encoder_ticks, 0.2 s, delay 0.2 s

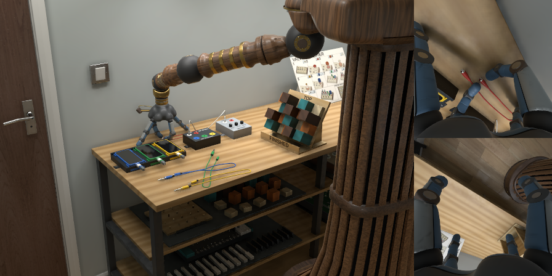R joints 100 83 -89 134 86 -96 -57, 411 -496 283, 0 0 -100, 0 100 0, 195, tips 0 -110 179, 109 0 179, 0 109 179, -109 0 179. L joints 50 72 -103 52 84 -69 -154, 773 544 1, 0 0 -100, 94 35 0, 23, tips 0 21 163, 144 0 160, 0 -22 162, -144 0 160. Torso joints 405. Base. Camera -1331 1165 938, 85 -34 -39, -38 -93 -1
3191,2988,1040,3570,3022,955,1399,195,0,-110,179,109,0,179,0,109,179,-109,0,179,2614,2872,872,2636,3001,1265,292,23,0,21,163,144,0,160,0,-22,162,-144,0,160,405,0,0,2048

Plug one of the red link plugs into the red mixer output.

3191,2988,1040,3570,3022,955,1400,195,0,-110,179,109,0,179,0,109,179,-109,0,179,2612,2870,873,2631,3001,1266,290,15,0,16,163,146,0,158,0,-18,163,-146,0,158,405,0,0,2048
